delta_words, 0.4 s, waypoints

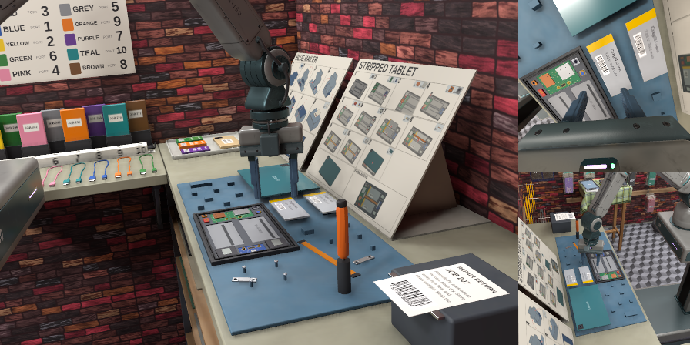R 9 295 894, 1 100 0, 99 -1 -10, 56. Base. Camera 359, -2 28 96, 100 8 0

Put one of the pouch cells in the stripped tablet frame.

R right 22 down 18 away 33 ccw 20 tipleft 1 B500500500
